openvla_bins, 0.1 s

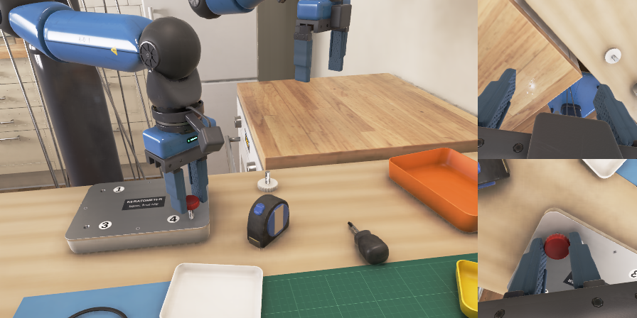R -77 60 538, 4 88 47, -71 36 -61, 29. L 155 -172 665, 4 88 47, -74 34 -58, 94. Base. Camera 371, -4 -88 -47

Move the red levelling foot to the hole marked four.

127 129 129 128 128 128 62 128 128 128 128 128 128 255 128 128 128
